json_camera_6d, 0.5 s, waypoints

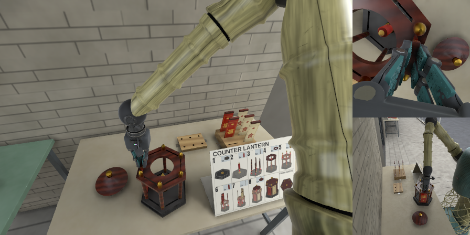R -137 170 622, -1 80 60, -100 -2 1, 11. Base. Head -15 37. Camera 763, 0 -79 -61
{"arm": {"position": [-0.137, 0.170, 0.622], "rotation": [-0.016, 0.599, -0.801, -1.000, -0.017, 0.008], "gripper": 0.011}, "base": [0.000, 0.000, 0.000], "head": [-0.262, 0.654]}

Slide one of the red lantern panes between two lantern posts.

{"arm": {"position": [-0.137, 0.175, 0.626], "rotation": [-0.016, 0.598, -0.801, -1.000, -0.016, 0.009], "gripper": 0.000}, "base": [0.000, 0.000, 0.000], "head": [-0.262, 0.654]}
